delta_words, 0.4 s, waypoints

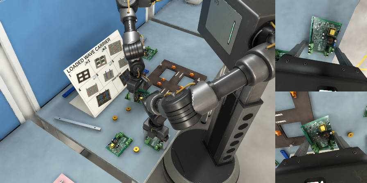R -15 952 883, 0 100 0, -50 0 -87, 80. L 72 1028 649, 0 100 -1, 80 -1 -59, 98. Base. Camera 1049, -1 73 69, 100 1 0

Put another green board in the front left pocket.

R right 0 tipaway 0 close 10 L down 1 tipaway 0 close 58 B500500500
